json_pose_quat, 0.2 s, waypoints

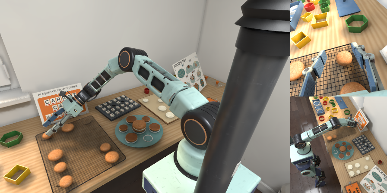R 646 342 72, 1 85 -53, 100 0 1, 67. Base. Camera -157 360 647, 69 -53 -50, -59 -80 3
{"arm": {"position": [0.646, 0.342, 0.072], "rotation": [0.340, -0.617, -0.618, -0.348], "gripper": 0.067}, "base": [0.000, 0.000, 0.000]}

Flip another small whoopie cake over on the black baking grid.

{"arm": {"rotation": [0.338, -0.618, -0.617, -0.350]}}
